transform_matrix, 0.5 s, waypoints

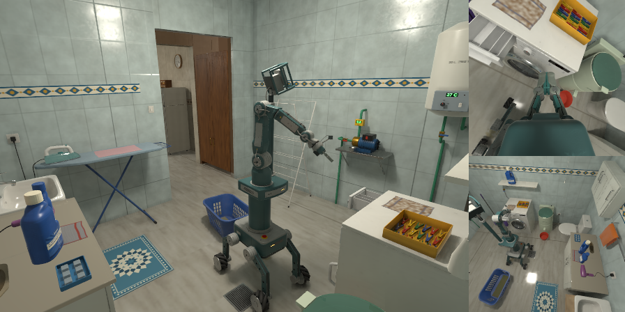R 487 129 1095, 76 20 -61, 49 -81 34, 0. Base. Camera 1309 -1146 1553, -78 55 -29, 58 81 -2
matrix: 0.427 0.485 0.763 0.487 0.557 -0.806 0.201 0.129 0.712 0.340 -0.614 1.095; gripper: 0.000
base: 0.000 0.000 0.000

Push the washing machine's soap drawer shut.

matrix: 0.240 0.703 0.670 0.444 0.653 -0.627 0.424 0.267 0.718 0.336 -0.609 0.951
